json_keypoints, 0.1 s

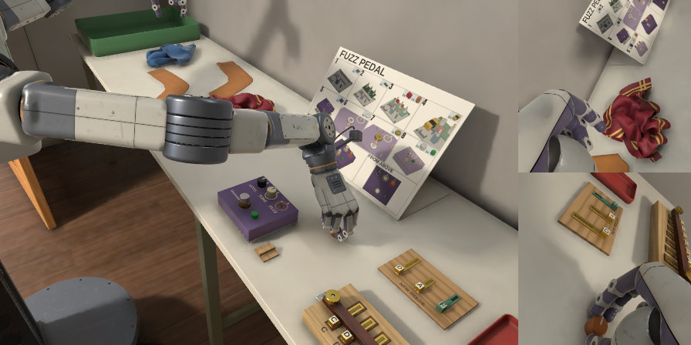R 586 -539 21, 0 0 -100, -18 -98 0, 18, tips 15 28 125, 24 60 126, 6 62 126, -10 41 66, -21 39 60. L 583 179 326, 0 -1 -100, -70 71 -1, 36, tips 15 -12 125, 14 -82 125, 6 -44 74, -10 -40 66, -22 -39 60. Base. Camera 73 -919 627, 49 64 -60, 80 -60 1
{"right": {"points": [586.0, -539.4, 141.4, 589.3, -520.6, 21.4, 582.6, -558.0, 21.4], "thumb": [15.1, 27.8, 124.5], "index": [24.4, 59.5, 125.9], "middle": [6.4, 62.0, 125.6], "ring": [-9.6, 40.5, 65.5], "little": [-21.3, 39.1, 59.7]}, "left": {"points": [583.8, 180.3, 446.3, 563.7, 198.8, 326.1, 603.3, 158.8, 326.5], "thumb": [15.3, -11.5, 124.5], "index": [14.5, -82.0, 125.4], "middle": [6.3, -43.6, 74.2], "ring": [-9.8, -40.2, 66.2], "little": [-21.6, -38.9, 59.6]}, "base": [0.0, 0.0, 0.000]}

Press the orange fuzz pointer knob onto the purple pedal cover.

{"right": {"points": [583.2, -534.8, 161.4, 584.3, -524.0, 41.4, 582.0, -545.4, 41.4], "thumb": [16.1, 37.7, 122.5], "index": [23.4, 56.5, 124.9], "middle": [6.4, 58.0, 124.6], "ring": [-9.6, 40.5, 64.5], "little": [-21.3, 39.1, 58.7]}, "left": {"points": [583.7, 180.3, 446.3, 563.7, 198.8, 326.1, 603.1, 158.9, 326.5], "thumb": [15.3, -11.3, 124.5], "middle": [5.6, -43.6, 73.7], "ring": [-9.6, -40.2, 66.6], "little": [-21.3, -38.9, 60.3]}, "base": [0.0, 0.1, 0.000]}
